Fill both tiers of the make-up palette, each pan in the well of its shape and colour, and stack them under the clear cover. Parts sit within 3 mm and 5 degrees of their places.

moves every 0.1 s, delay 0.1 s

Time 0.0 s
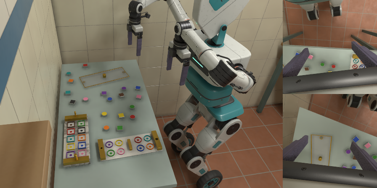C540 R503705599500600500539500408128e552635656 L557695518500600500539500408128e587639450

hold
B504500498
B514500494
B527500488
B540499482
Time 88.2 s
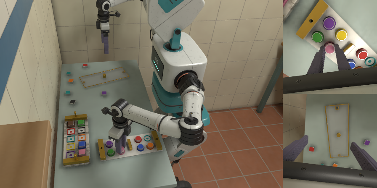C540 R459705602500600500522500402128e517634650 L491748441501600501545499589029e553668402

L500505500
L500503500
hold
hold
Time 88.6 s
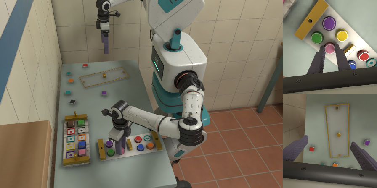C540 R459705602500600500522500402128e517634650 L491749441500600501545499589029e553668402

L500500500500500500510
L500500500500500500509
hold
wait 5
L500493500
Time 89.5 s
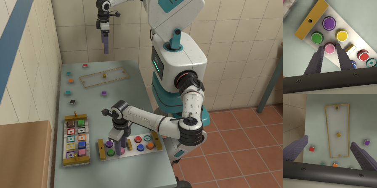C540 R459705602500600500522500402128e517634650 L491749441500600501545499589038e553668402

L500485502500501500500
L499478512500505500500
L498476524500510500506
L498483534500514500500e480483509
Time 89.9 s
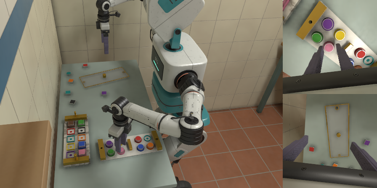C540 R459705602500600500522500402128e517634650 L491742445500600501549499587038e551665403

L498492539500516500500
L497498541500517500500
L497500541500517500500
L497502541500517500500
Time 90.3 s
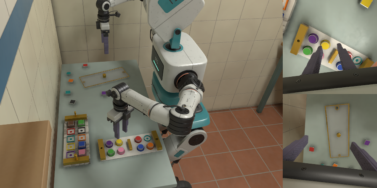C540 R459705602500600500522500402128e517635650 L490739462500600500569500572044e539659409

L497503542501516500500e469490519
L497504541501516500500e469491521
L497503541501517500500e469493523
L497504541501517500500
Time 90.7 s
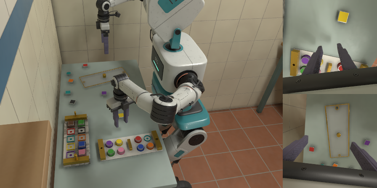C540 R459705602500600500522500402128e517634650 L489740480500600500585500553044e525655419

L497504539501516500500
L498504533500513501500
L498504526500511501500
L499504517501507500500
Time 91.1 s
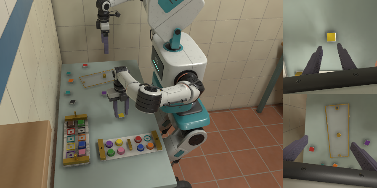C540 R459705602500600500522500402128e517634650 L489742496500600499595500532044e514655430

L499504510501504500500
hold
L500500501
hold
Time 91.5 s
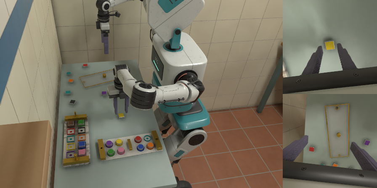C540 R459705602500600500522500402128e517634650 L488743500500600500596500527044e512655431

hold
L500509500
L500518500
L500518500
L500513500
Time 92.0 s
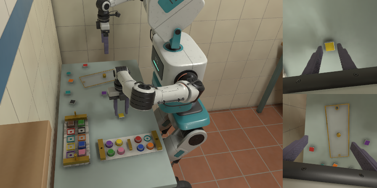C540 R459705602500600500522500402128e517635650 L488748500500600500596500527044e510658432

L500507500
hold
hold
L500500500501500500476
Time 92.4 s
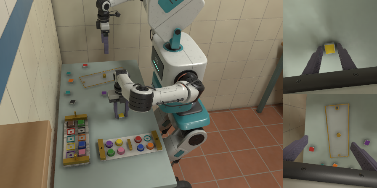C540 R459705602500600500522500402128e517635650 L488750500500600500596500527044e510659432

hold
L500500500500500500500
hold
hold
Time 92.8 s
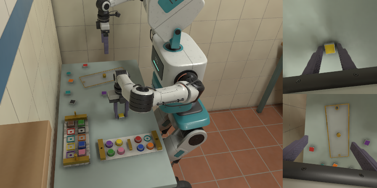C540 R459705602500600500522500402128e517635650 L488750500500600501596500527029e510659431

L500500500
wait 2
L498493498
L494486494e506491497
L483484483500501500500
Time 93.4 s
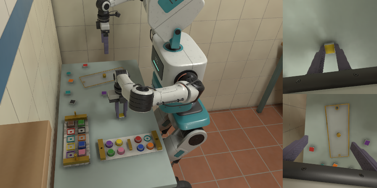C540 R459705602500600500522500402128e517634650 L488748499500600501596500527029e511658431

L472485471
L466489464500501500500
L463492462500502500500
L463494462499502500500
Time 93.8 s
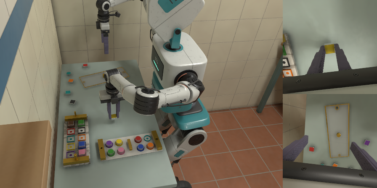C540 R459705602500600500522500402128e517634650 L475743487500600501597499525029e516659425

L463495462499502501500
L462496462e500503499
L462497461499502501500
L462496462
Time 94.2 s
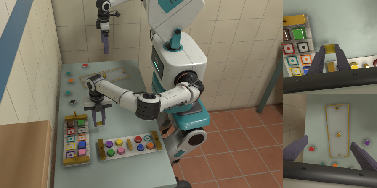C540 R459705602500600500522500402128e517635650 L458741470500600501597499523029e516662424

L463497462500502500500
L463498462
L464499464499502501500
L468501468
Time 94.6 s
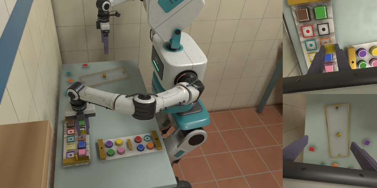C540 R459705602500600500522500402128e517634650 L442739454501600501598498520029e510666429

L474503474499501501500
L483505484
L492507493
L497505498
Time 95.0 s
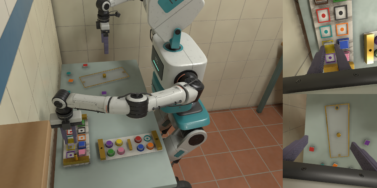C540 R458705602500600500522500402128e517634650 L432741445501600501598499519029e506670433

hold
hold
hold
L500504501500501500500
